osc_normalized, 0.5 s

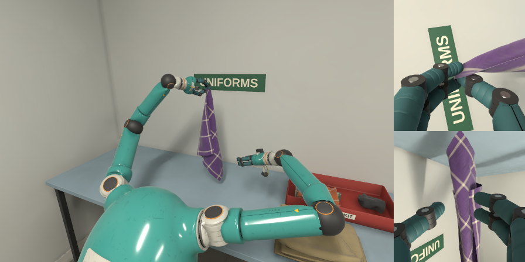R 530 -199 253, 43 82 -38, -89 46 -1, 36, tips 0 -27 146, 12 26 147, -12 26 147. L 615 41 586, 87 -43 -22, -12 26 -96, 0, tips 0 5 146, 12 -3 146, -12 -4 148. Base. Camera -442 -457 735, 84 45 -32, 46 -89 -3

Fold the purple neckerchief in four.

[0.119, 0.003, 0.005, -0.049, 0.021, 0.216, 0.43, 0.000, 0.000, 0.000, 0.000, 0.000, 0.000, 0.000, 0.000, 0.000, 0.013, -0.204, -0.010, -0.110, 0.058, -0.301, 1.00, 0.000, 0.000, 0.000, 0.000, 0.000, 0.000, 0.000, 0.000, 0.000, 0.000, 0.000, 0.000]
